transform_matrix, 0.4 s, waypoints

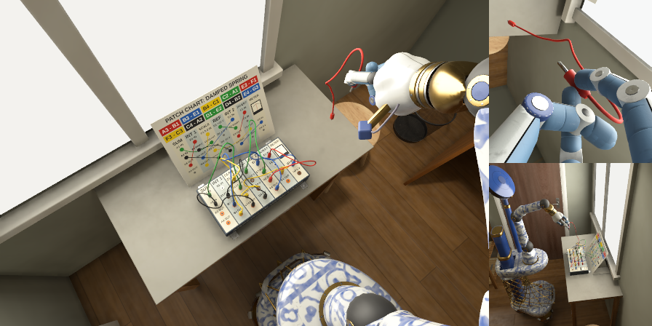R 444 -174 558, 61 -17 -77, 74 -20 64, 18, tips 0 28 102, 10 7 147, -9 6 146. Base. Camera 299 191 995, 30 -22 -93, -58 -82 1
matrix: 0.262 0.744 0.614 0.444 0.965 -0.200 -0.169 -0.174 -0.003 0.637 -0.771 0.558; gripper: 0.018; thumb: 0.000 0.028 0.102; index: 0.010 0.007 0.147; middle: -0.009 0.006 0.146
base: 0.000 0.000 0.000

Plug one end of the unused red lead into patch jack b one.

matrix: 0.262 0.744 0.615 0.444 0.965 -0.200 -0.169 -0.175 -0.002 0.637 -0.771 0.557; gripper: 0.022; index: -0.014 0.005 0.134; middle: 0.014 0.005 0.134
base: -0.016 0.082 0.000
